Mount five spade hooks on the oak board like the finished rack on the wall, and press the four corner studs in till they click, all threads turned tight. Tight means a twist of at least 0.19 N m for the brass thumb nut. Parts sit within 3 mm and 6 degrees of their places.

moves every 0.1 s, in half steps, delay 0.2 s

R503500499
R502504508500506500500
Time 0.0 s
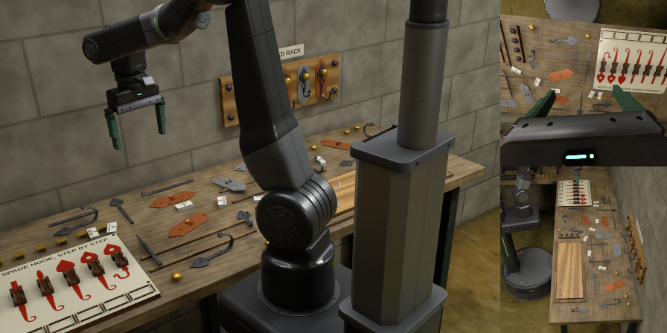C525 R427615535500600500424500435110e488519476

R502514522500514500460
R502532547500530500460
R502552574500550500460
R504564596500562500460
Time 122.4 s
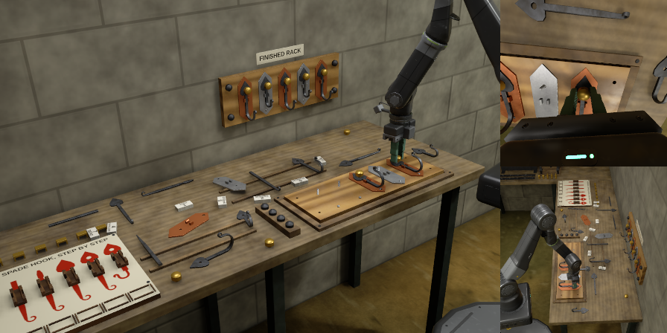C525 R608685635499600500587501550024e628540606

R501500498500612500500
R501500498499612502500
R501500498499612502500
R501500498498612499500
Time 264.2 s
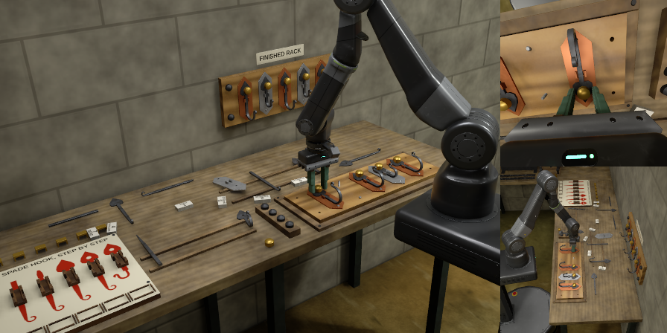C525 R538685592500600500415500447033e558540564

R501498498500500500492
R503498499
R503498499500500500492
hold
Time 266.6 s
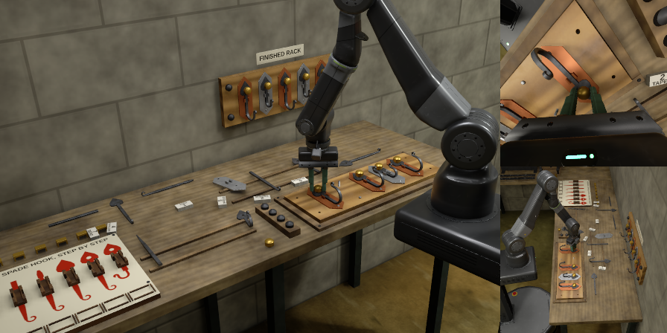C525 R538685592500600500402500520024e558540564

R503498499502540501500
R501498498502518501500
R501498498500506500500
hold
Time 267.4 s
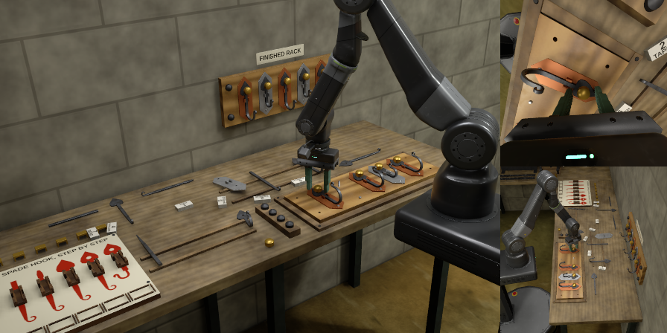C525 R538684592500600500411500546042e559539563

R448442524500478500496
R417452539500460500500
R392468550498442499500
R380484557498434499500
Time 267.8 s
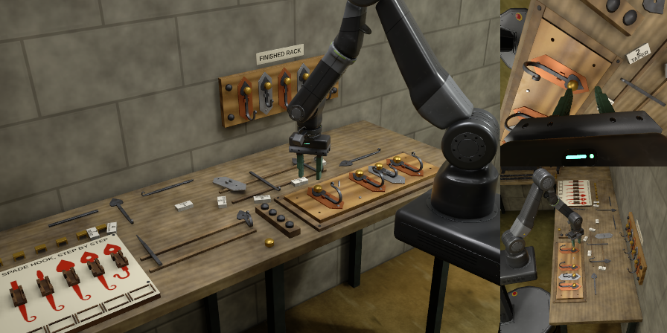C525 R528673597500600500405500530038e562536561

R380492557500434500500
R382498556500434500500
R380500557497434501500
R380504557497434501500
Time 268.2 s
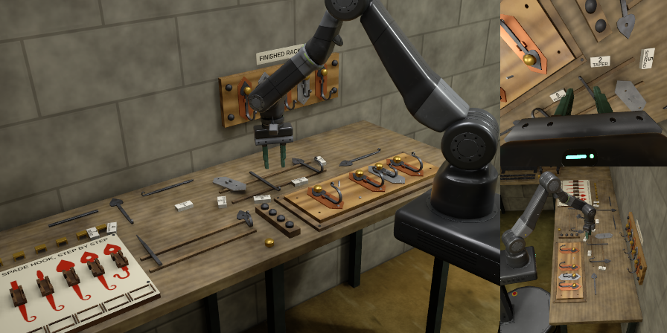C525 R501671610502600499402501481038e550547567

R385508555499436502500
R402518546501446503500
R426526535501462503500
R460528519499480502500
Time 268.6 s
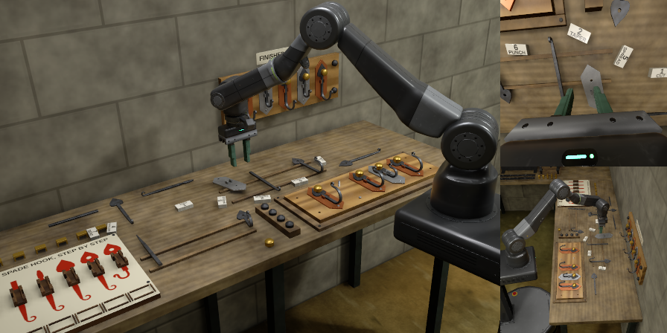C525 R477674621502600498420501440038e537566573

R487524507
R502512501502500501500
hold
hold
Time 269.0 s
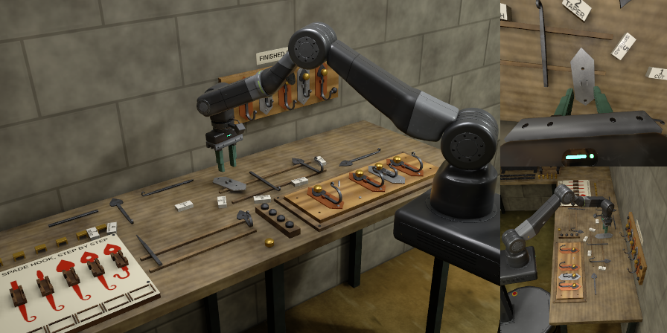C525 R471679624502600498426501433038e533574575

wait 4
R501508498
R501520498499500502500
R501534498499502502500
R503538499501502503500
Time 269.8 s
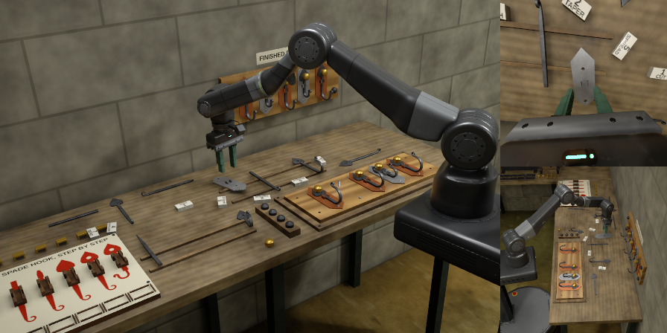C525 R471680623502600499426501433038e533575575

R503536499
R503528499
R502518501
R503510499
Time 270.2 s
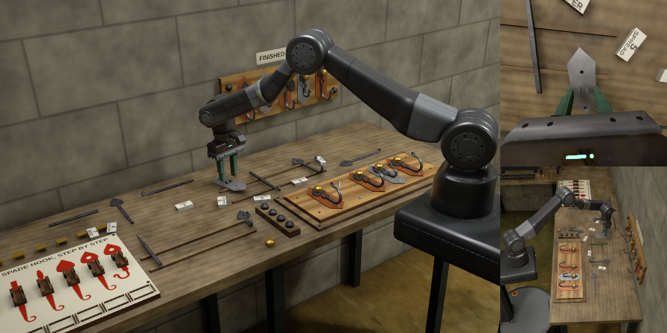C525 R471688623501600499425500433038e531579576

R503504499
hold
R502498501500500500462
hold
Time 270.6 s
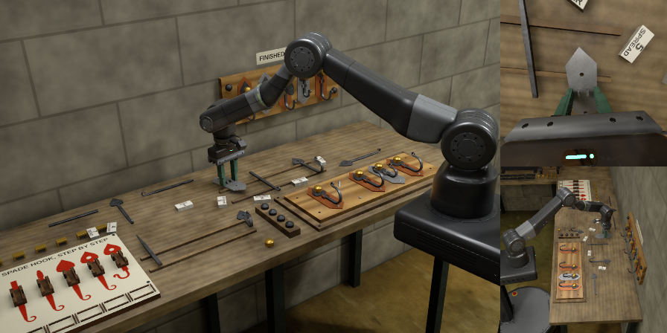C525 R471691623501600499425500433038e531580576

hold
hold
hold
hold
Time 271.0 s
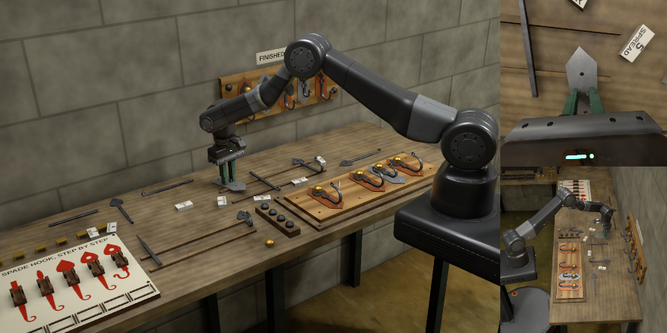C525 R471691623501600499425500433020e531580576

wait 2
R503482499
R503462499
R507438499
R514418496500498500500
R530408491500480500500
R549408486497458501500
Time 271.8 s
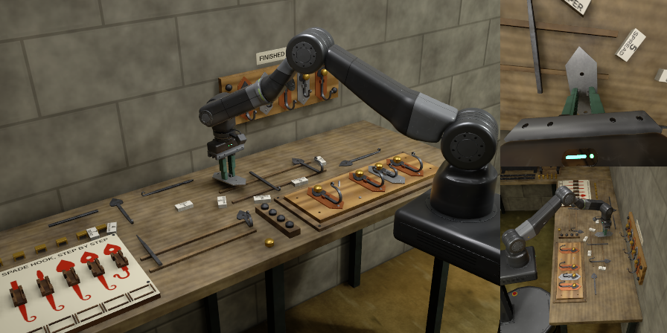C525 R472682623501600499426500433020e534572574

R567422482497434501500
R581440478497418501500
R590462474497410501500
R596476471497410501500
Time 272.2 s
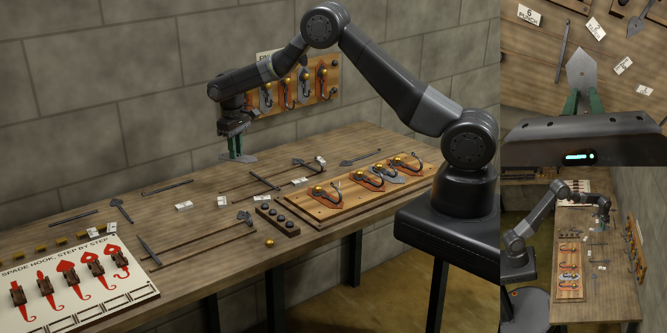C525 R483664620501600498455499411020e545554571

R597488469497410501500
R597494469497410501500
R599498470497410501500
R599498470497410501500
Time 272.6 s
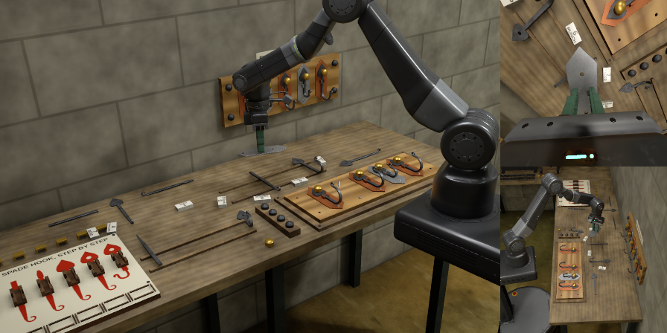C525 R503660614501600497521497402020e557542567

R599498470496408503500
R597500469496408503500
R597502469496410503500
R597504469496410503500
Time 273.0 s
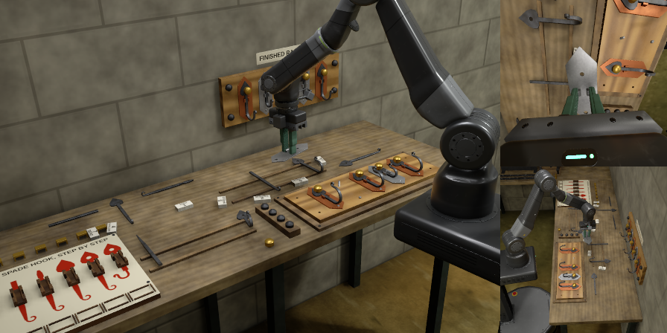C525 R524661607502600496578496438020e568533564

R596512471496410503500
R593520471495410504500
R587536470495410504500
R580548471498416504500
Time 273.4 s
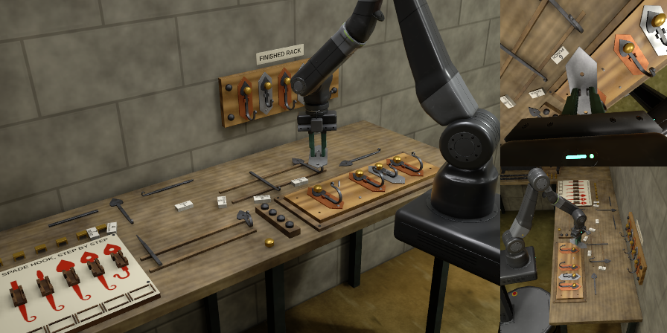C525 R545663601503600495600497501020e577529562

R558560477499442502500
R535560487499470502500
R516548493
R507532495500498500500
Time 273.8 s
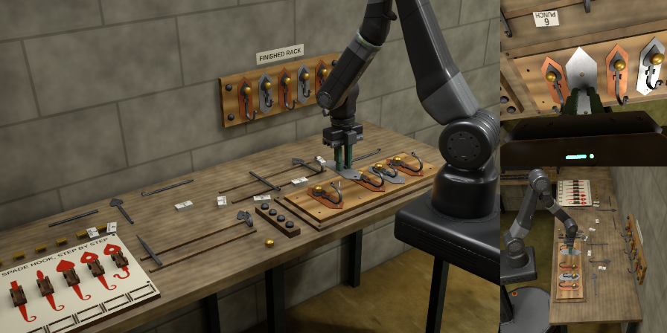C525 R559675596503600494587500550020e573532567

R502514496
hold
hold
hold
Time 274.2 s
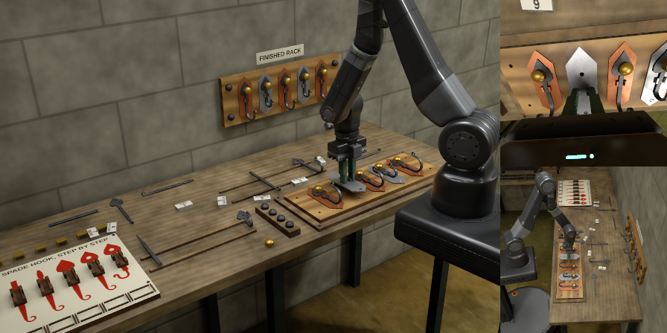C525 R561681595503600494586500552020e570535570

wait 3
R501500498
R501502498499498502500
R501504498
R500506500
R500508500
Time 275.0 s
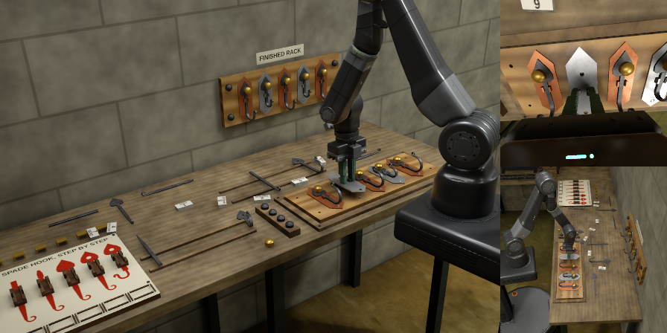C525 R560681595503600494585501552020e569535570

R503510499
R503508499
R501508498
R501508498
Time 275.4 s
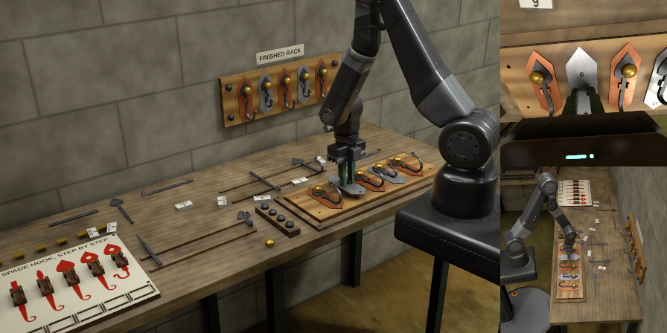C525 R560684595503600494585501552020e568537572

R503508499
R502508501
R500508500
R501506498
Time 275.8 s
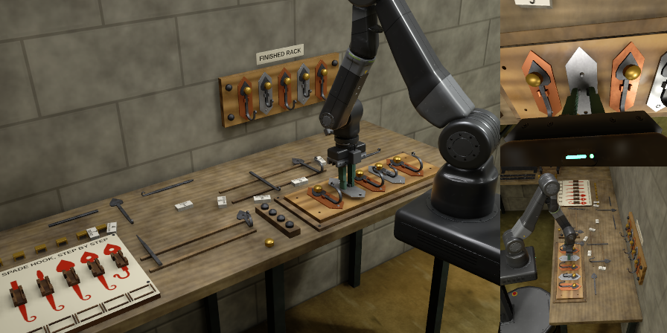C525 R561686595503600494585501552020e566539573

hold
hold
hold
R501500498500500500518
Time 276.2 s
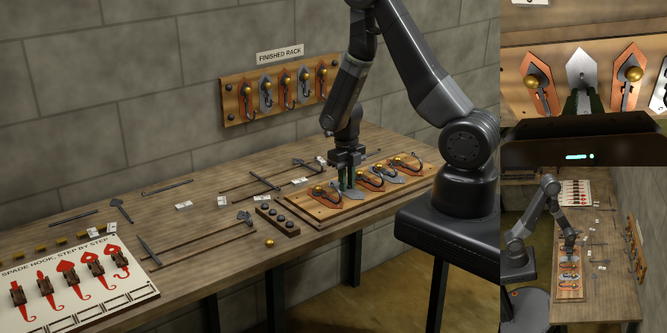C525 R560687595503600494585501552020e565540574

hold
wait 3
R503502499
hold
hold
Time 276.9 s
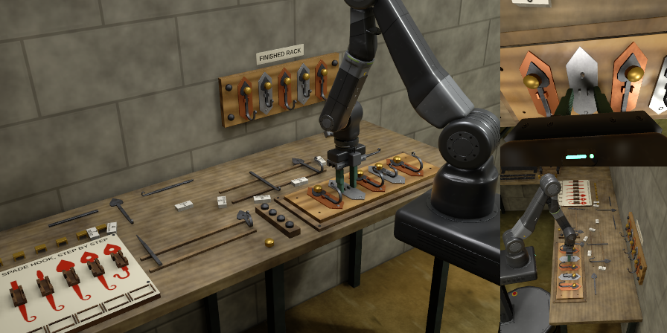C525 R560687595503600494585501552038e565540574

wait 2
R502486501
R497466501
R484440496499502502500
R466424488499504502490
R434426475498506499500
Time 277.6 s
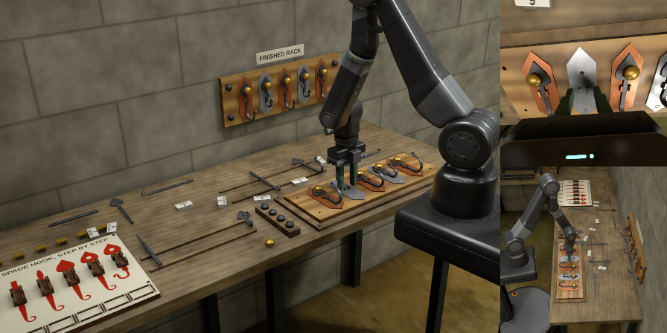C525 R560683595503600494585501552038e570535569

R402442462496508498500
R384464454496510498500
R379482450496512498500
R378492449496512500500
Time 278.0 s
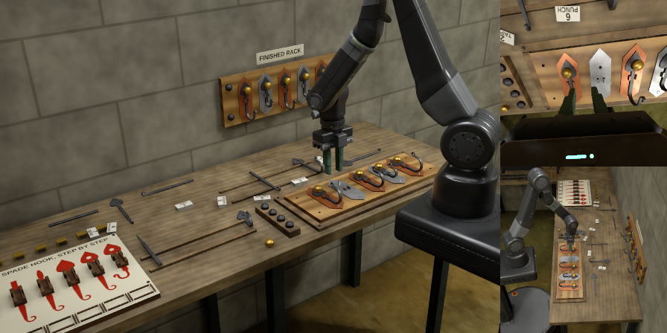C525 R543668589503600492588501548028e571530557

R378498449496510500500
R378502449496510500500
R378506449496512500500
R380516448498512499500
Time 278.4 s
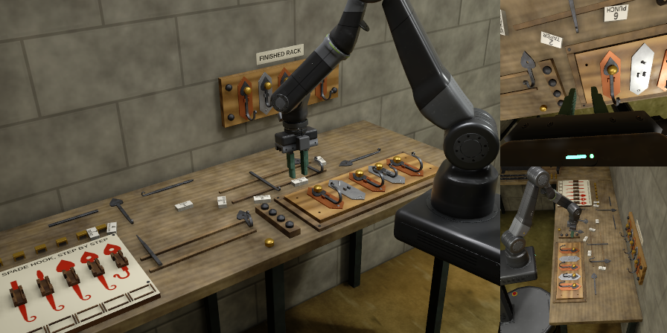C525 R516667578504599490591501541028e559536551

R389528448498510499500
R415542455497508501500
R447552468497506501500
R476546485
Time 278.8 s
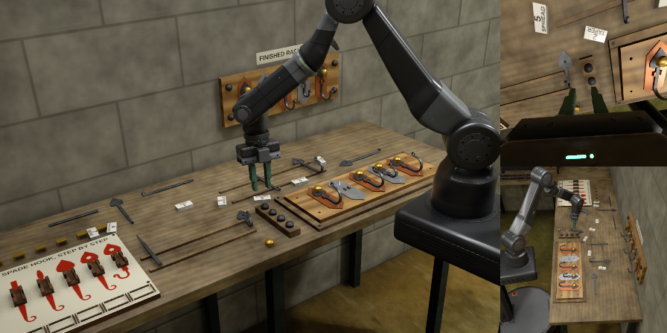C525 R491671567504599488594500533028e544546546

R495530493
R501514498
R503504499
hold
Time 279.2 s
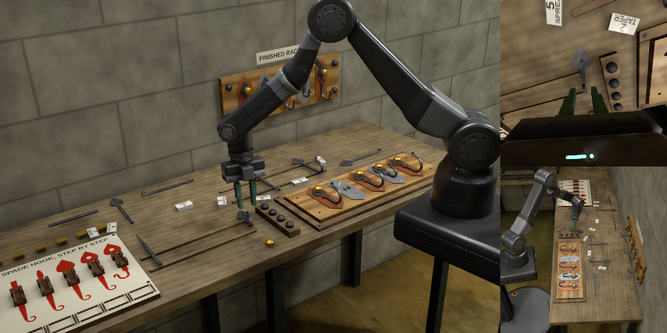C525 R486680563504599487595500531028e539552545

hold
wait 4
R504508497
R504522497
R505536496
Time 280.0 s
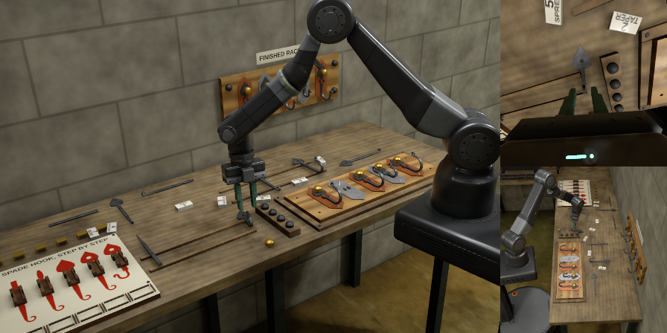C525 R486681563504599487595500531028e539552545

R506542494
R506540494
R505530496
R504520497
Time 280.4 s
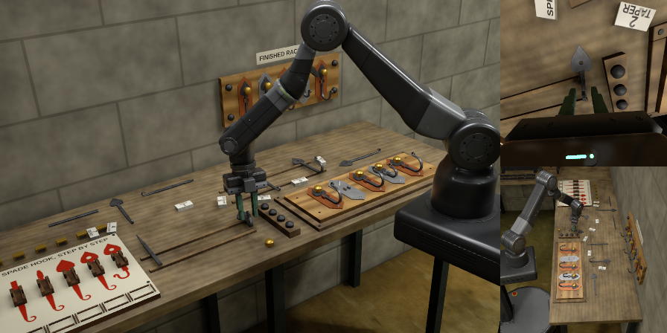C525 R487690562504599487595500531028e535557546

R504512497
hold
hold
R502498501500500500472
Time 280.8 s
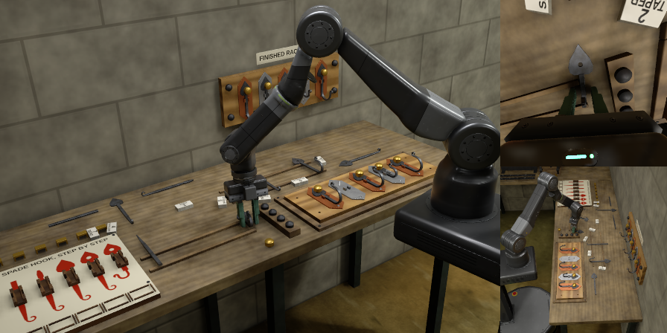C525 R487693562504599487595500531028e533559546

hold
hold
R503498499
hold
hold
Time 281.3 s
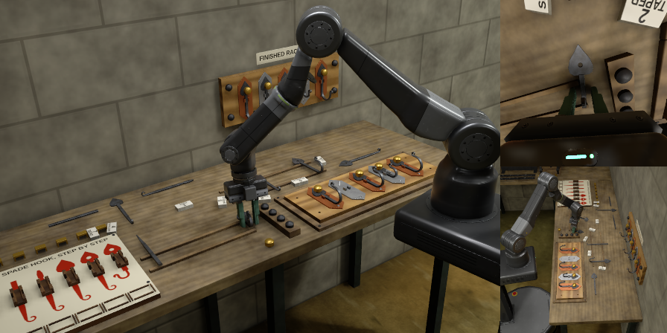C525 R487693562504599487595500531028e533559546

hold
hold
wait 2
R502484501
R503466504
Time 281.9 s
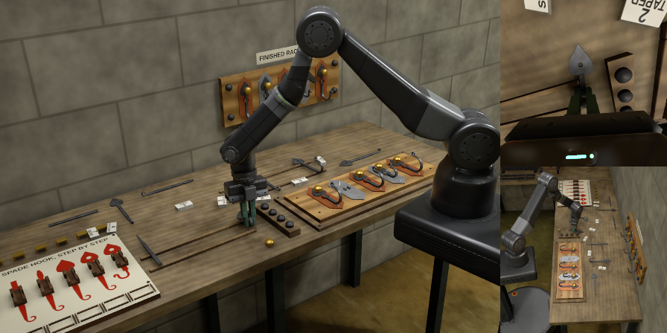C525 R487693562504599487595500531009e533559546

R506444510
R515426515
R535418524500498500500
R558418532500496500500
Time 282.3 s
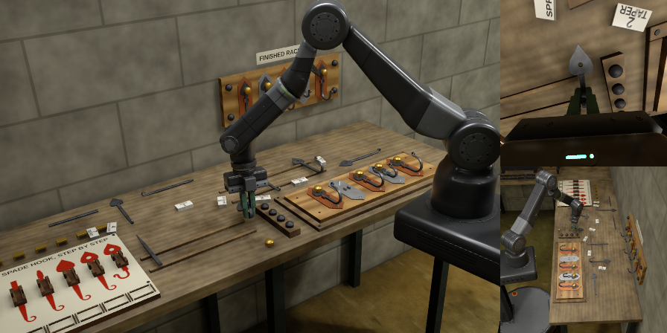C525 R488682564504599487595500531009e539552546

R585432540500492500500
R607452543500490500500
R619472545500490500500
R624488545500490500500
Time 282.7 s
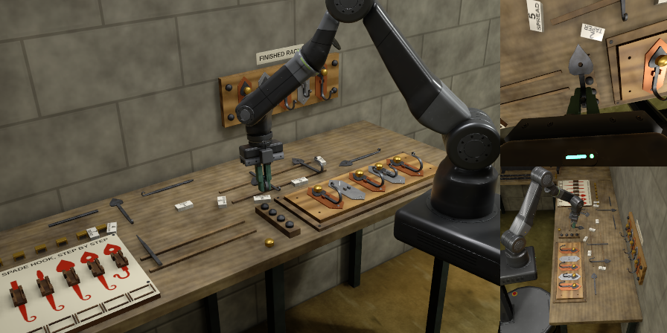C525 R505668572504599487593501536009e554539549

R625496543501488498500
R625500542501488498500
R625504542501490498500
R625510542501490498500
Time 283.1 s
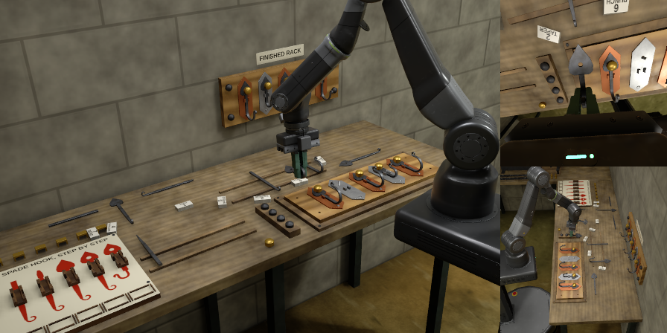C525 R531667582505599487590501544009e567531555

R620524539500490500500
R610538533500490500500
R581548522
R550552509503496499500
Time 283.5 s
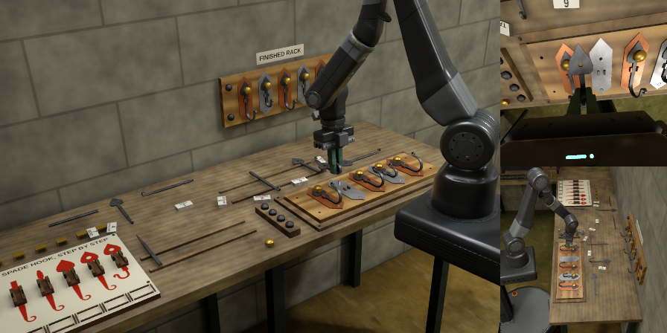C525 R557672590506599487587502550009e574530563

R522544501
R508530498
R502514496
hold
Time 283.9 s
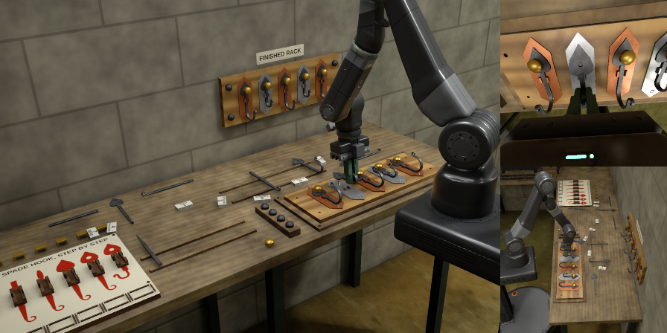C525 R563681591507599488586501552009e570535570

hold
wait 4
R500500500
R499504502
R499506502
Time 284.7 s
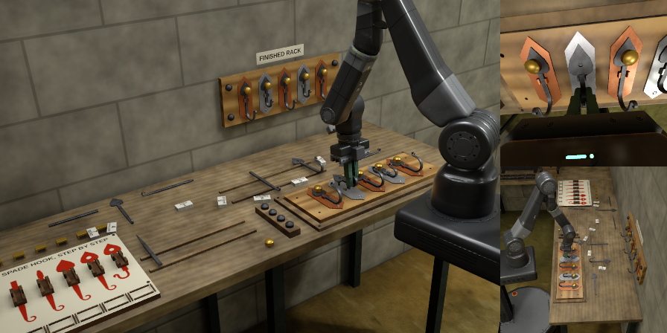C525 R563682591506599488586501552009e569536570

R500508500
R500508500
R500510500
R501510498
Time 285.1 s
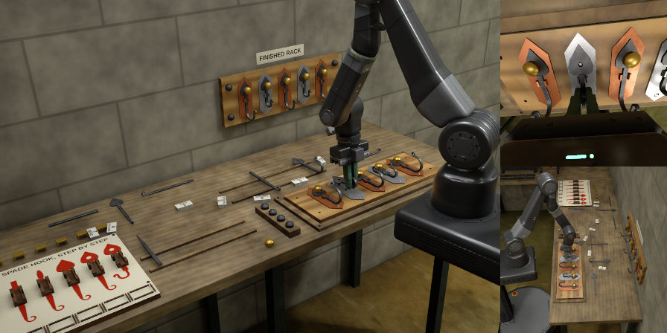C525 R563684591507599488586501552009e567537572

R503510499
R503510499
R500510500
R500506500
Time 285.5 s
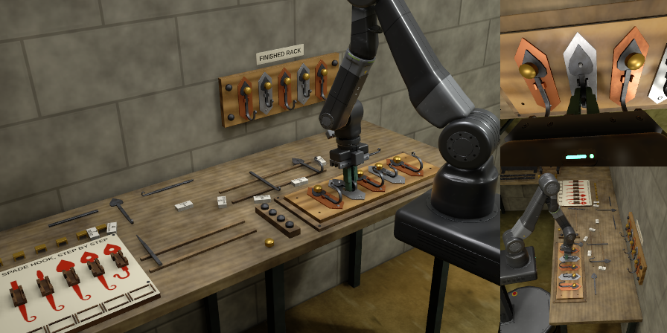C525 R563686591507599488586501552009e565539573

hold
hold
hold
R501502498500500500519
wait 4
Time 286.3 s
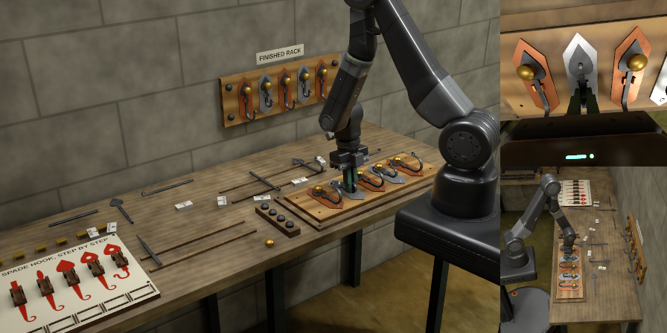C525 R563687591507599488586501552009e565540574

R503500499
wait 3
R502484501
R499466502
R494442503
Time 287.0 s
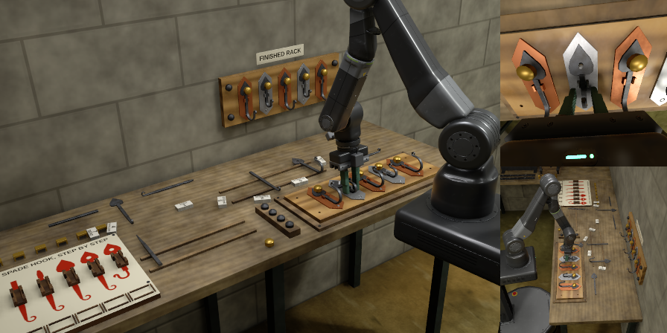C525 R563687591507599488586500552028e566539573

R487424499500504500514
R462416477503518499500
R436422451505534498500
R416442429508542498500
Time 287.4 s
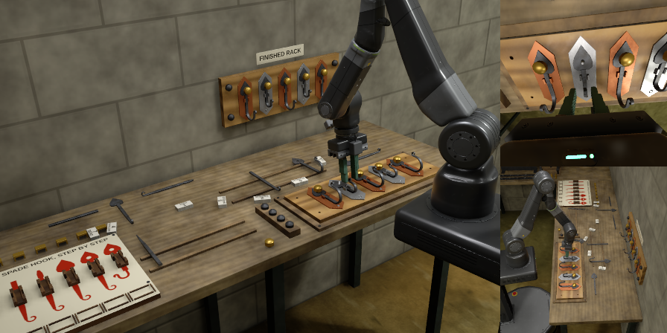C525 R560673591506599488587500549028e575529563

R407466417508546498500
R402484412505548498500
R403494410504550500500
R404500409506550501500
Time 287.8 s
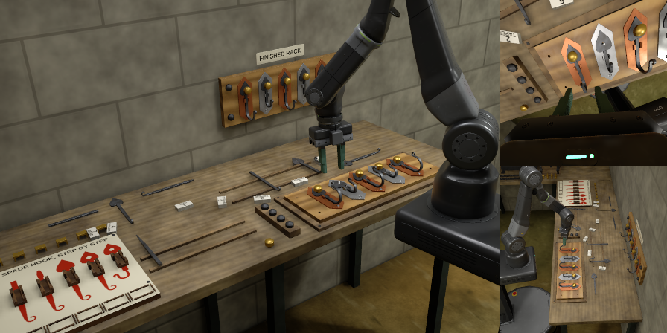C525 R542663576505600493598497519042e575526547

R402502408506548501500
R404508409506548501500
R405516411505550503500
R409536413504550505500
